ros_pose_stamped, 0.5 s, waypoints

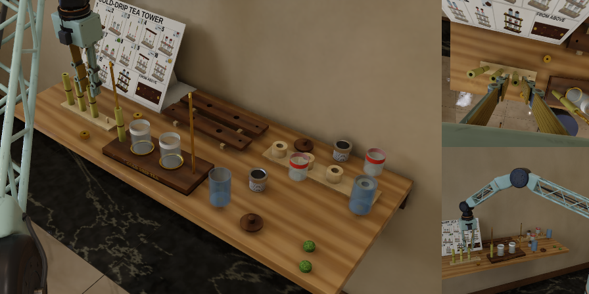R 911 511 125, 0 0 -100, -21 -98 0, 37. Base. Camera -164 -387 957, 72 30 -63, 39 -92 0
pose: {position: {x: 0.9107, y: 0.5107, z: 0.1252}, orientation: {x: 0.995, y: -0.105, z: -0.001, w: 0.001}}
gripper: {position: 0.0370}
base: {forward: 0.0000, left: 0.0000, turn_left: 0.000}

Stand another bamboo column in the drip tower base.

pose: {position: {x: 0.9108, y: 0.5108, z: 0.1281}, orientation: {x: 0.995, y: -0.105, z: -0.001, w: 0.000}}
gripper: {position: 0.0111}
base: {forward: -0.0005, left: 0.0002, turn_left: 0.000}
